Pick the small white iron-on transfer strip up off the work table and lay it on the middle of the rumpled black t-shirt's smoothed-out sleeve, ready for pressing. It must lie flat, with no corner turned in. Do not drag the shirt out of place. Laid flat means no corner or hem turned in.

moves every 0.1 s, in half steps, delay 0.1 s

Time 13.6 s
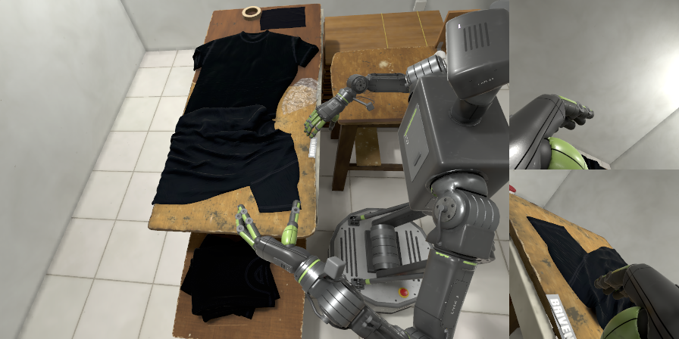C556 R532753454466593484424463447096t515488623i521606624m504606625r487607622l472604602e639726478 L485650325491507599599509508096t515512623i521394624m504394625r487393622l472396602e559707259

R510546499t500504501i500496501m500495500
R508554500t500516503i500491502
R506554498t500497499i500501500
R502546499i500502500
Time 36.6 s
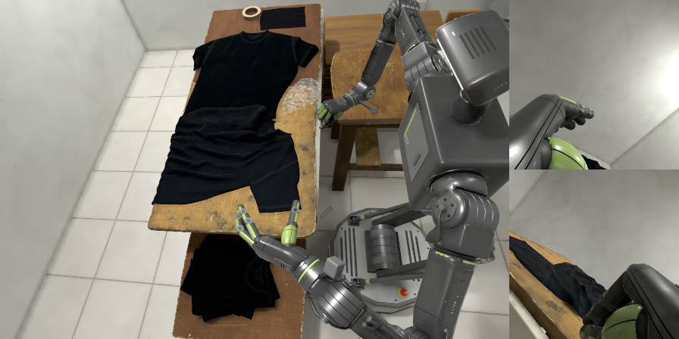C556 R534757464440575471433433466000t515538625i517550625m506543574r490540566l479540559e603672512 L485650325491507599599509508096t515512623i521394624m504394625r487393622l472396602e559707259

E451500
hold
hold
hold
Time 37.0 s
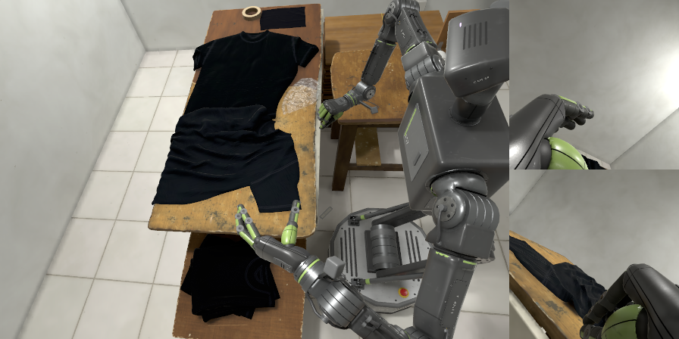C556 R535757464440575471433433466000t515538625i517550625m506543574r490540566l479540559e603672512 L485650325491507599599509508096t515512623i521394624m504394625r487393622l472396602e559707259

hold
hold
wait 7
R522500502
R545502506
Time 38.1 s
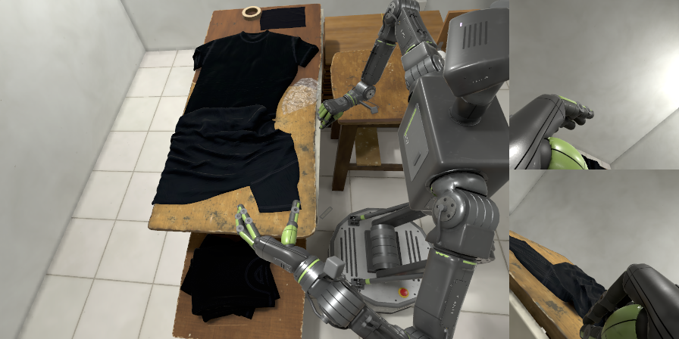C556 R535757464440574471434433466000t515538625i517550625m506543574r490540566l479540559e603672512 L485650325491507599599509508096t515512623i521394624m504394625r487393622l472396602e559707259

R568510508501502497500
R579524505503504492500
R579546499505506485500
R569566494505508481500
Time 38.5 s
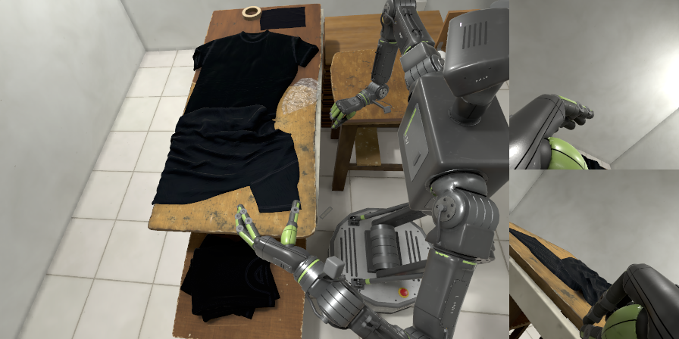C556 R550761466443577473430437467000t515538625i517550625m506543574r490540566l479540559e600669512 L485650325491507599599509508096t515512623i521394624m504394625r487393622l472396602e559707259

R553582492507510480500
R537590490509510479500
R522596491509510479500
R512598491508510477500
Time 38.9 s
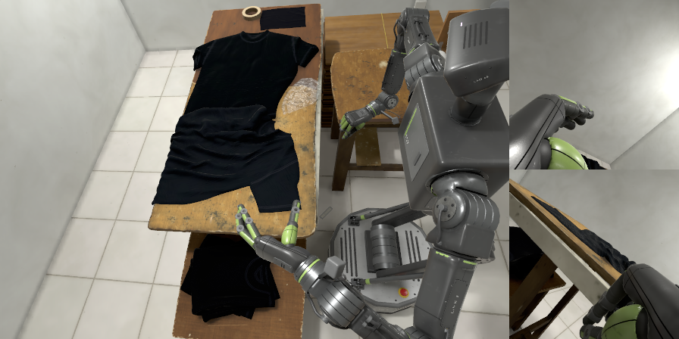C556 R561780464453586481419450469000t515538625i517550625m506543574r490540566l479540559e614681511 L485650325491507599599509508096t515512623i521394624m504394625r487393622l472396602e559707259

R502600493508510477500
R496600495508510477500
R492600497508510477500
R489600500509510479500
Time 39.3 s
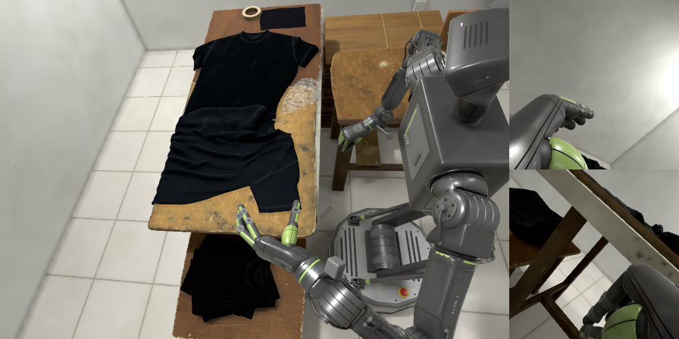C556 R562802463467594489410465473000t515538625i517550625m506543574r490540566l479540559e627700503 L485650325491507599599509508096t515512623i521394624m504394625r487393622l472396602e559707259

R486600501509510479500
R484600502508510477500
R480598504508510477500
R477596507509510479500
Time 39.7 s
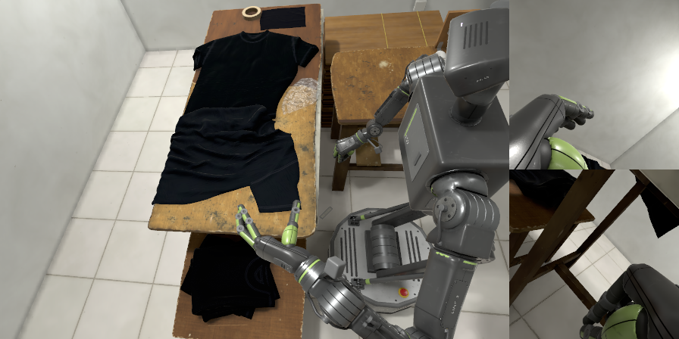C556 R559825463482598497404482478000t515538625i517550625m506543574r490540566l479540559e630718491 L485650325491507599599509508096t515512623i521394624m504394625r487393622l472396602e559707259

R475590508508510482500
R480580508507510484500e487580397
R486564508506508487500e484562412
R493548503504504490500e476538445
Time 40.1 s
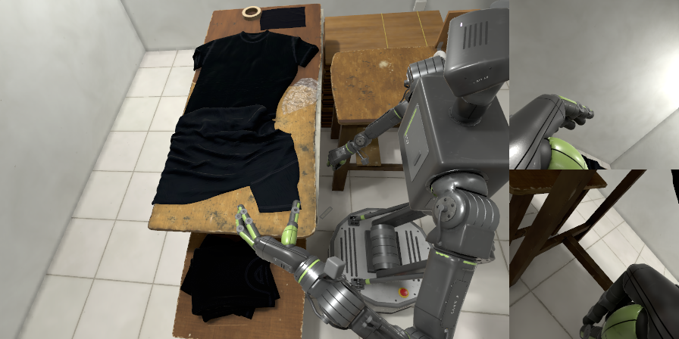C556 R554843464495600502401496484000t515538625i517550625m506543574r490540566l479540559e627736473 L485650324491507599599509508096t515512623i521394624m504394625r487393622l472396602e559707259

R495524504504502494500e482518477
Re495506493
R500500504
hold
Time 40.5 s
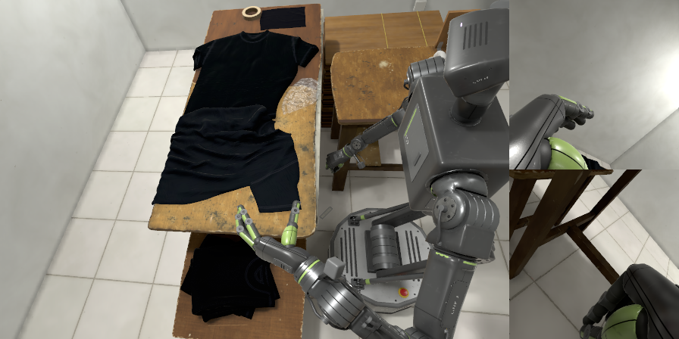C556 R553848464499600505401500486000t515538625i517550625m506543574r490540566l479540559e624741466 L485650324491507599599509508096t515512623i521394624m504394625r487393622l472396602e559707259

hold
R500498500
hold
Rt500500499i500507501m500500501
Rt499487502i499519504m499502515r500497506l500499502
Rt500472502i500539503m498519539r499504531l501497517
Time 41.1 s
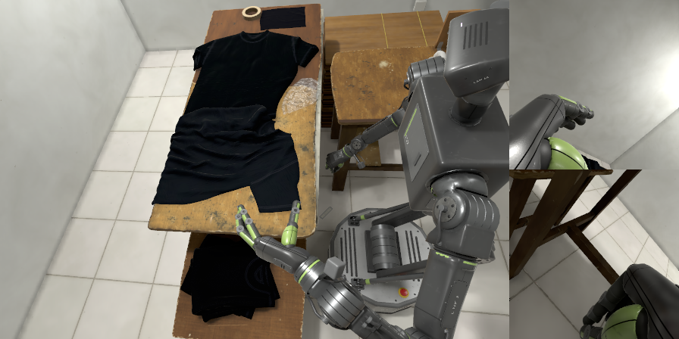C556 R553848464499600505401500485000t515537625i517551625m506543575r490540566l479539559e624741466 L485650324491507599599509508096t515512623i521394624m504394625r487393622l472396602e559707259

Rt500456499i503551498m498543548r496533553l498513541
Rt501461496i505537496m499553535r496561548l493546546
Rt501475496m500540514r495557525l492563527
Rt500488497i502510497r501534504l494549505
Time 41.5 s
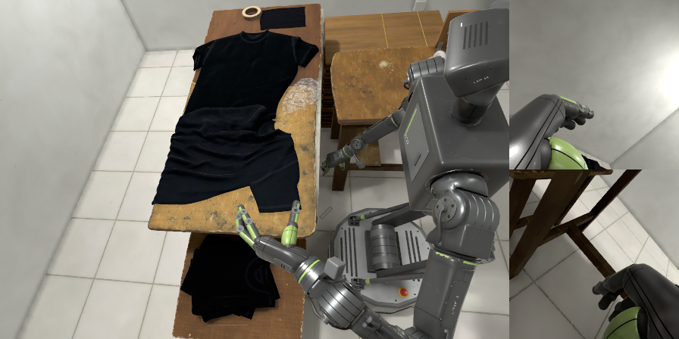C556 R553848464499600505401500485085t515494624i520598626m504588626r486581623l475564607e624741466 L485650324491507599599509508096t515512623i521394624m504394625r487393622l472396602e559707259

Rt500496499m500513499r502514498l500521495
Rr502509499l500510495
hold
Rt500501500i500502499
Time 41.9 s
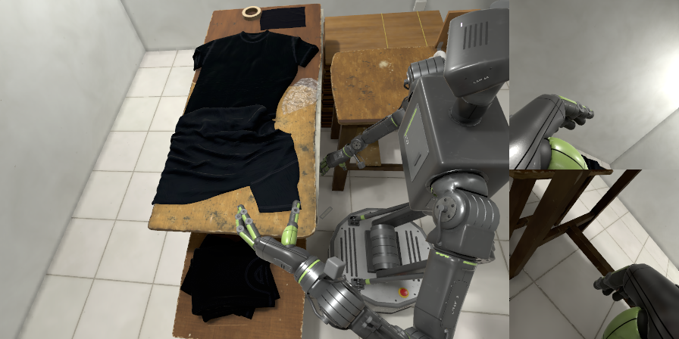C556 R553848464499600505401500485096t515487623i521604625m504605625r487605622l472602604e624741466 L485650324491507599599509508096t515512623i521394624m504394625r487393622l472396602e559707259

hold
hold
hold
R500500500e501502497 L501500502
R500504500e501506497 L501504502
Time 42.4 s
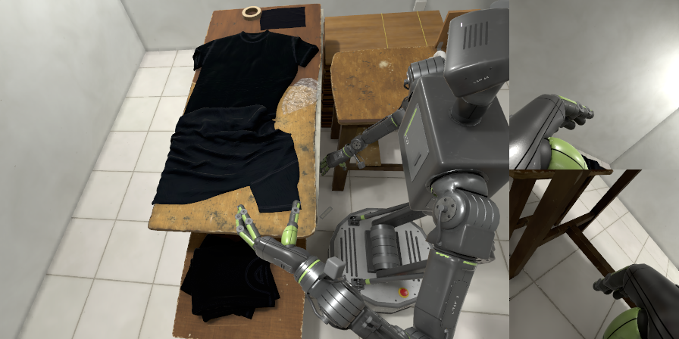C556 R553848464499600505401500485096t515488623i521602626m504606625r487607622l472604602e624741466 L485650324491507599599509508096t515512623i521394624m504394625r487393622l472396602e559707259

R500512500e499512498 L501510502e500512500
R500518500e500520500 L501516502e500518500
R500524500e500526500 L501522502e500526500
R501530502e502532499 L503528501e500532500
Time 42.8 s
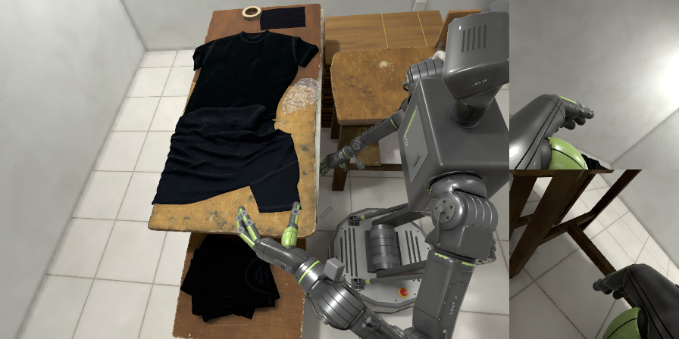C556 R553850464499600505401500485096t515488623i521602626m504606625r487607622l472604602e623744465 L485652324491507599599509508096t515512623i521394624m504394625r487393622l472396602e559709259

R501538502e500538500 L502536499e500538500
R501544502e498540505 L500542500e500542500
R501548502e491540510 L501546502e501546502
R501550502e486538514 L501548502e503548503
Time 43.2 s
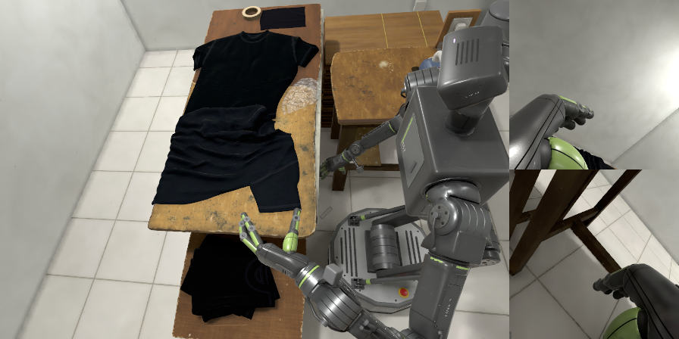C556 R553860464499600505401499486096t515488623i521602626m504606625r487607622l472604602e622754466 L485662324491507599599509508096t515512623i521394624m504394625r487393622l472396602e560720259

R503548501e496542500 L501546502e503546501
R500544500e501546491 L499544503e500544500
R502542499e502544495 L500540500e500542500
R501540502e501542497 L500538500e500540500
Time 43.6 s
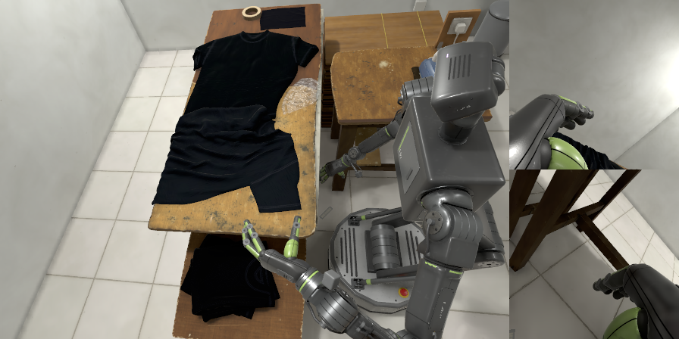C556 R553869464499600505401500485096t515488623i521602626m504606625r487607622l472604602e622761466 L485671325491507599599509508096t515512623i521394624m504394625r487393622l472396602e560728259

R501540502e501542497 L500538500e500540500
R500538500e502540499 L499538503e499538498
R500540500e496536510 L499540503e500540500
R500538500e502542495 L501538502e500540500
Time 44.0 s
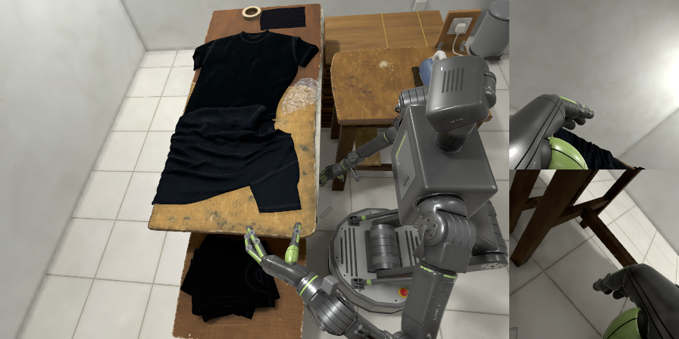C556 R553879464499600505401499485096t515488623i521602626m504606625r487607622l472604602e622772466 L485681324491507599599509508096t515512623i521394624m504394625r487393622l472396602e560739259

R499538503e500538504 L500538500e500538500
R500542500e497540503 L500540500e500540500
R499540503e502544495 L498540501e500540500
R500540500e501540504 L499538503e498540501
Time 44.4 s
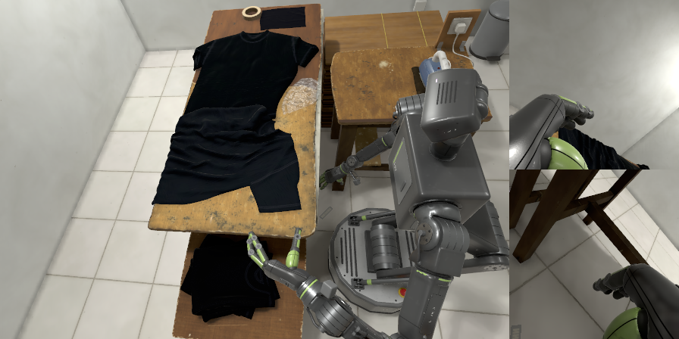C556 R553887465499600505401499485096t515488623i521602626m504606625r487607622l472604602e621778467 L485689324491507599599509508096t515512623i521394624m504394625r487393622l472396602e560745259

R500542500e498540507 L499540503e500542500
R498542501e500542500 L499542503e500542500
R500540500e503542501 L498540501e500540500
R501542502e497538508 L500540500e500542500
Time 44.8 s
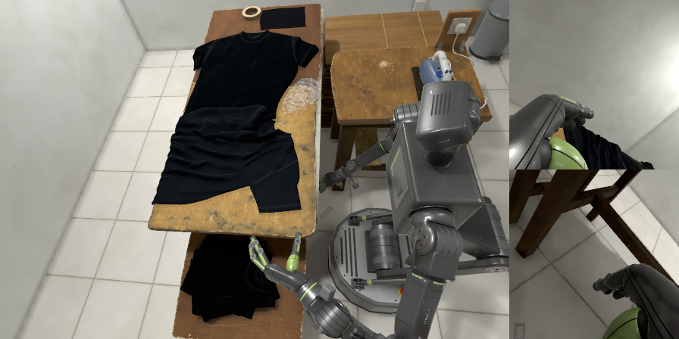C556 R553896464499600505401499486096t515488623i521602626m504606625r487607622l472604602e622788466 L485698325491507599599509508096t515512623i521394624m504394625r487393622l472396602e560755259

R501542502e504546490 L500542500e500542500
R498542501e500542500 L499544503e500544500
R502542499e500542504 L498542501e500542500
R499542503e498540505 L498542501e500542500
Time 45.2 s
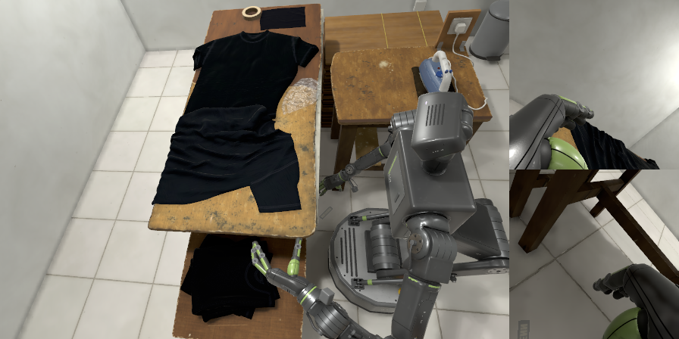C556 R553905464499600505401499485096t515488623i521602626m504606625r487607622l472604602e622797466 L485707324491507599599509508096t515512623i521394624m504394625r487393622l472396602e560764259

R499542498e502544495 L498540501e500542500
R498542501e497540503 L499542503e500542500
R502540499e504542494 L499540503e500540500
R501540502e501540502 L498540501e500540500
